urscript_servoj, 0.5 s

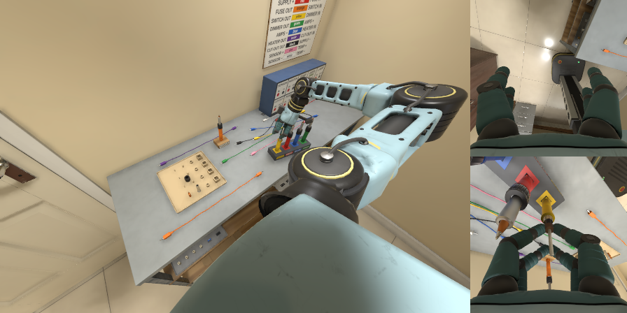R joints 73 116 -90 92 -69 67 39, 284 -609 145, 22 15 -96, -37 93 6, 6, tips 19 -10 130, 19 12 130, -19 5 127, -19 -5 128. L joints 136 67 -115 117 -67 98 -41, 390 269 328, 0 0 -100, 0 -100 0, 112, tips 19 66 131, 19 -66 131, -19 -66 131, -19 66 131. Torso joints 722. Base. Head -52 50. Camera 99 -61 619, 40 -51 -76, -78 -62 0
servoj([1.2719, 2.0232, -1.5777, 1.6123, -1.1963, 1.1619, 0.6884]) # right
rq_move(240) # right
set_thumb([0.019, -0.010, 0.130]) # right
set_index([0.019, 0.012, 0.130]) # right
set_middle([-0.019, 0.005, 0.127]) # right
set_ring([-0.019, -0.005, 0.128]) # right
servoj([2.3660, 1.1608, -2.0076, 2.0496, -1.1657, 1.7039, -0.7223]) # left
rq_move(0) # left
set_thumb([0.019, 0.066, 0.131]) # left
set_index([0.019, -0.066, 0.131]) # left
set_middle([-0.019, -0.066, 0.131]) # left
set_ring([-0.019, 0.066, 0.131]) # left
set_torso([0.722])
set_base([0.000, 0.000, 0.0000])
set_head([-0.9011, 0.8644])

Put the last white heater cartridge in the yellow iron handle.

servoj([1.2658, 2.0067, -1.6139, 1.6005, -1.1894, 1.1227, 0.6766]) # right
rq_move(255) # right
set_thumb([0.019, 0.014, 0.116]) # right
set_index([0.019, -0.028, 0.101]) # right
set_middle([-0.019, -0.025, 0.105]) # right
set_ring([-0.019, 0.025, 0.105]) # right
servoj([2.3652, 1.1566, -2.0072, 2.0470, -1.1643, 1.7035, -0.7214]) # left
set_head([-0.8990, 0.8646])
